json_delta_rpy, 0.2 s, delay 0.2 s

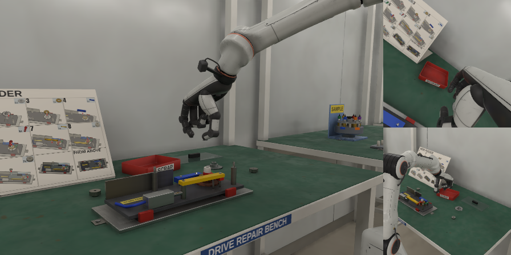R 565 405 120, 1 1 -100, 95 32 2, 27, tips 24 33 157, 23 100 158, 9 62 106, -14 57 94, -31 55 84. Camera -282 726 259, 94 -33 -12, -33 -94 0

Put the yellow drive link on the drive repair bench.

{"arm": {"position": {"x": -45.2, "y": 14.6, "z": 0.0}, "grip": 0.10, "index": {"index_x": 0.1, "index_y": -1.5, "index_z": 0.2}}}
